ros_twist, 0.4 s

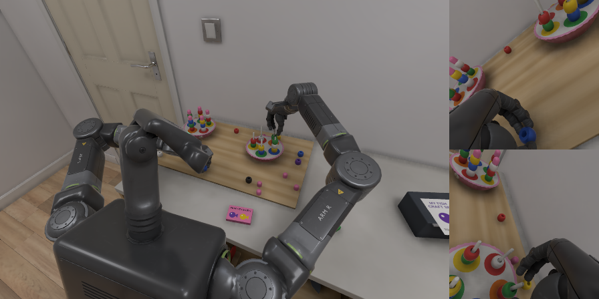R 716 -152 877, 0 0 -100, 75 66 0, 29, tips 15 25 125, 23 69 126, 6 69 125, -10 41 65, -21 39 59. L 510 83 794, 0 0 -100, -100 6 0, 15, tips 16 -33 123, 24 -64 125, 6 -63 124, -10 -40 63, -21 -39 57. Base. Camera -40 -248 1403, 71 30 -64, 34 -94 -7

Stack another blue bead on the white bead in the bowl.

right_twist: {linear: {x: -0.008, y: -0.107, z: 0.040}, angular: {x: 0.00, y: 0.00, z: 0.06}}
right_gripper: {position: 0.030}
right_thumb: {thumb_x: 0.000, thumb_y: 0.003, thumb_z: -0.002}
right_index: {index_x: 0.000, index_y: 0.000, index_z: 0.000}
right_middle: {middle_x: 0.000, middle_y: 0.000, middle_z: 0.000}
right_ring: {ring_x: 0.000, ring_y: 0.000, ring_z: 0.000}
right_little: {little_x: 0.000, little_y: 0.000, little_z: 0.000}
left_twist: {linear: {x: 0.107, y: -0.091, z: 0.144}, angular: {x: 0.00, y: 0.00, z: 0.00}}
left_gripper: {position: 0.001}
left_thumb: {thumb_x: -0.002, thumb_y: 0.017, thumb_z: 0.006}
left_index: {index_x: 0.001, index_y: -0.004, index_z: 0.003}
left_middle: {middle_x: 0.000, middle_y: -0.007, middle_z: 0.001}
left_ring: {ring_x: 0.000, ring_y: 0.000, ring_z: -0.011}
left_little: {little_x: 0.001, little_y: -0.002, little_z: -0.010}
cmd_vel: {linear: {x: 0.000, y: 0.000}, angular: {z: 0.000}}
